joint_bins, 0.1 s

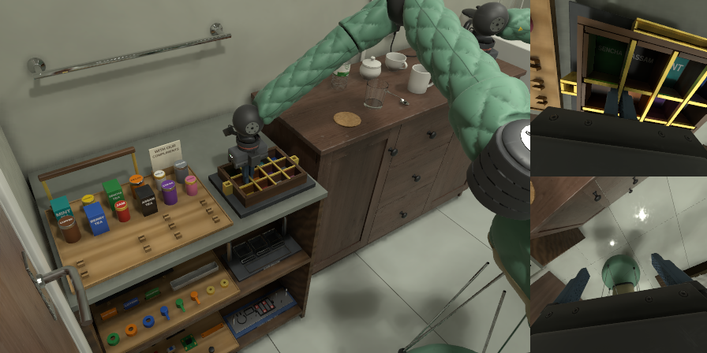R joints 83 44 -78 123 -91 99 -102, 631 -116 1017, 0 0 -100, 0 -100 0, 110. L joints 103 -11 128 108 87 52 106, 632 564 785, -1 1 -100, 30 -95 -1, 4. Torso joints 650. Base. Camera -303 789 1609, 73 -22 -65, -26 -96 3

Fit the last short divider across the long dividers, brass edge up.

128 128 128 128 128 128 128 255 128 128 128 127 128 128 128 35 128 128 128 128
